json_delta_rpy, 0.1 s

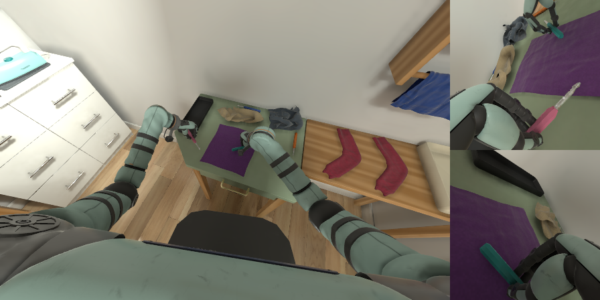R 501 -22 800, 0 0 -100, 91 41 -1, 9, tips 12 25 105, 17 46 105, 4 46 106. L 510 228 822, 0 0 -100, -63 77 0, 9, tips 13 -27 105, 18 -48 106, 3 -48 106. Base. Camera 108 11 1398, 51 8 -85, 13 -99 -1

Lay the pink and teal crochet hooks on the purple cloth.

{"right": {"position": {"x": -3.1, "y": 7.2, "z": -0.3}, "rotation": {"roll": 0.0, "pitch": 0.0, "yaw": -3.8}, "grip": 0.00}, "left": {"position": {"x": -1.1, "y": 2.5, "z": 0.5}, "rotation": {"roll": 0.0, "pitch": 0.0, "yaw": 4.0}, "grip": 0.00}}
